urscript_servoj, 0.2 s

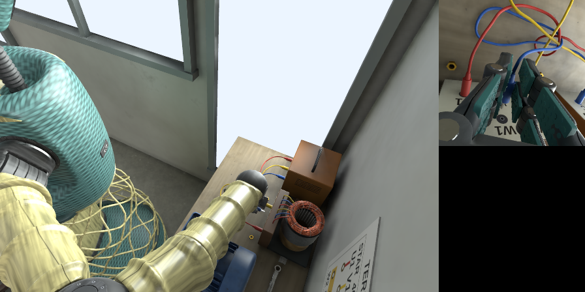R joints 122 39 44 115 106 42 -93, 699 -116 883, 13 26 -96, 42 86 29, 12. Torso joints 592. Camera 582 -552 1709, 0 64 -76, 100 2 2
servoj([2.1360, 0.6732, 0.7687, 2.0020, 1.8486, 0.7328, -1.6145])
rq_move(229)
set_torso([0.592])

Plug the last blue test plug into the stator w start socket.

servoj([2.1341, 0.6696, 0.7698, 2.0002, 1.8489, 0.7323, -1.6129])
rq_move(254)
